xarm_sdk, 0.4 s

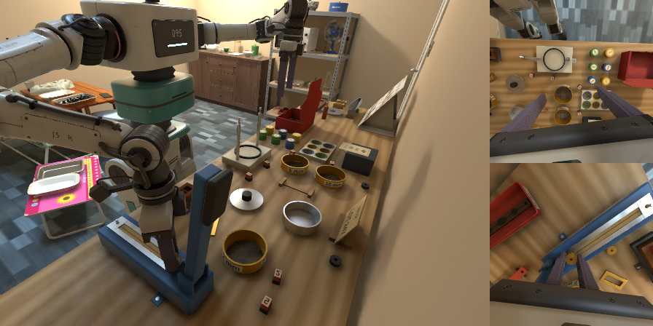R 416 -443 81, 7 -1 -100, -57 82 -5, 27. L 458 224 296, 0 0 -100, 0 100 0, 128. Base. Camera 662 -696 524, -30 80 -52, 92 38 5
right.set_servo_cartesian([415.6, -442.7, 80.6, -177.3, 2.9, -145.4])
right.set_gripper_position(177)
left.set_servo_cartesian([457.9, 223.9, 296.0, -180.0, 0.0, -180.0])
left.set_gripper_position(850)
base.move(0.0, 0.0, 0.0)

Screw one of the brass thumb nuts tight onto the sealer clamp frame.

right.set_servo_cartesian([415.5, -442.8, 81.5, -180.3, 4.1, -196.4])
right.set_gripper_position(150)
left.set_servo_cartesian([457.9, 223.9, 296.1, -180.0, 0.0, -180.0])
base.move(0.0, 0.1, 0.0)
